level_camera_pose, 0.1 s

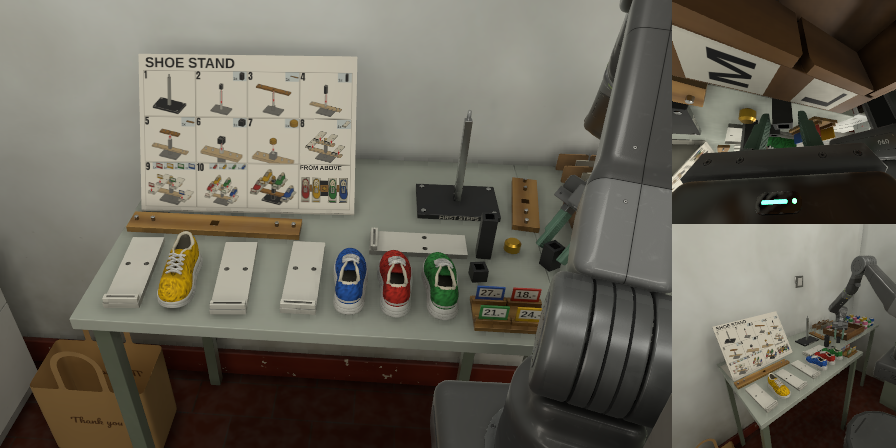R 376 649 802, -58 77 -29, 45 1 -89, 40. Base. Camera 687, 0 60 80, 100 0 0
R594662451442577471545501411040 B500500500

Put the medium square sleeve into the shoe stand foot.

R594664451442577472545501411040
